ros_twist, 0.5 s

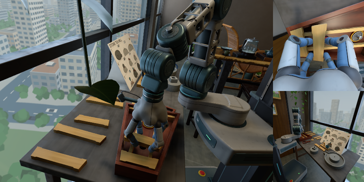R 438 154 84, 0 0 -100, -93 -38 1, 56, tips 0 -37 157, 39 0 157, 0 38 157, -38 0 157. Base. Camera 540 571 482, -11 -88 -46, -99 8 10

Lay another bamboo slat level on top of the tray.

twist: {linear: {x: 0.001, y: 0.002, z: -0.037}, angular: {x: 0.00, y: 0.00, z: 0.00}}
gripper: {position: 0.041}
thumb: {thumb_x: 0.000, thumb_y: 0.000, thumb_z: 0.000}
index: {index_x: 0.000, index_y: 0.000, index_z: 0.000}
middle: {middle_x: 0.000, middle_y: 0.000, middle_z: 0.000}
ring: {ring_x: 0.000, ring_y: 0.000, ring_z: 0.000}
cmd_vel: {linear: {x: 0.000, y: 0.000}, angular: {z: 0.000}}
